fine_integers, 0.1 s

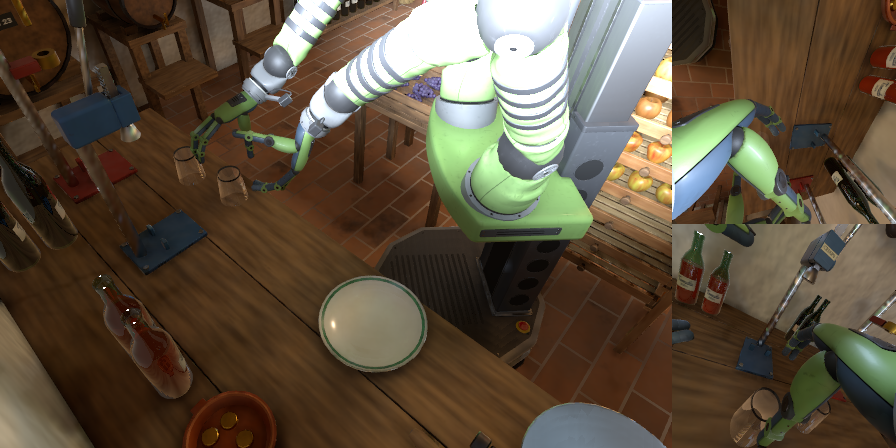R 704 76 143, 28 20 -94, 80 49 35, 113, tips 15 -23 143, 23 105 144, 6 105 144. L 627 191 218, 98 -6 -19, 18 -14 97, 113, tips 15 23 143, 23 -105 144, 6 -105 144. Camera 456 920 810, -1 -67 -74, -100 3 -1
70403,7562,14251,14351,25789,4796,11326,1519,-2339,14252,2305,10503,14386,595,10469,14375,62650,19070,21777,14774,12238,11537,11349,1532,2315,14259,2313,-10533,14381,608,-10533,14366

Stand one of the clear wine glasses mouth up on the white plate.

70559,7893,13633,14123,25789,4647,11303,1529,-2288,14264,2310,10567,14432,600,10448,14376,62640,18417,21896,14559,12347,11611,11334,1535,2284,14265,2316,-10517,14383,613,-10526,14370
